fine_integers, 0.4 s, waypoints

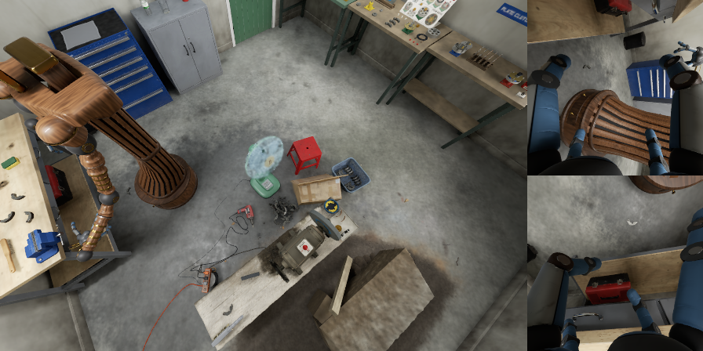R 262 -513 793, 15 -9 -98, 95 28 12, 75, tips 0 -47 179, 146 0 157, 0 47 178, -143 0 161. L 589 129 667, -33 -82 -47, 34 -57 75, 195, tips 0 110 179, 110 0 179, 0 -110 179, -110 0 179. Base. Camera -43 1336 2150, -30 -22 -93, -57 82 -1
26204,-51319,79347,17911,23674,318,7456,0,-4710,17871,14646,-13,15720,27,4706,17843,-14259,-28,16063,58888,12860,66664,21057,1866,-5737,19540,0,10976,17883,10981,2,17880,-1,-10977,17882,-10976,1,17882,0,0,0

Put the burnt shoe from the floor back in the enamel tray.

26117,-51309,79386,17905,23666,335,7439,0,-4707,17873,14646,-13,15719,27,4692,17843,-14685,-27,15644,58817,12866,66728,21058,1859,-5707,19540,0,10976,17883,10981,-1,17880,-1,-10981,17880,-10982,2,17879,715,100,-3
